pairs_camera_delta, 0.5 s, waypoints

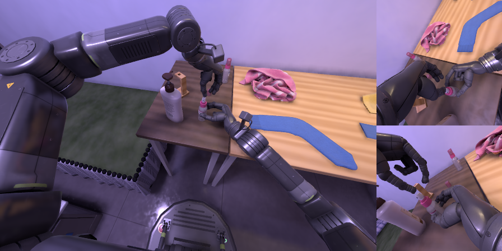R 70 -61 540, -88 -15 46, 40 -76 52, 29, tips 17 22 124, 26 66 126, 7 66 125, -10 43 56, -22 42 51. L 76 -124 471, -2 67 74, -80 43 -42, 21, tips 15 -29 124, 24 -65 125, 7 -65 126, -10 -40 66, -22 -39 60. Base. Camera 458, -3 -58 -81

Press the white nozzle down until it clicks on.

R: position x=+0 y=+1 z=+1 rotation rx=+0.1 ry=+0.1 rz=+0.0 grip=-15 thumb thumb_x=+0 thumb_y=+32 thumb_z=-11 index index_x=-4 index_y=-19 index_z=-7 middle middle_x=-1 middle_y=-13 middle_z=-5 ring ring_x=+0 ring_y=+0 ring_z=+0 little little_x=+1 little_y=+0 little_z=+0 | L: position x=-17 y=+13 z=-6 rotation rx=+6.8 ry=+2.5 rz=-1.4 grip=+1 thumb thumb_x=-1 thumb_y=+1 thumb_z=+0 index index_x=+0 index_y=+0 index_z=+0 middle middle_x=+0 middle_y=+0 middle_z=+0 ring ring_x=+0 ring_y=+0 ring_z=-1 little little_x=+0 little_y=+0 little_z=+0 | base forward=+0 left=+0 turn_left=+0.0
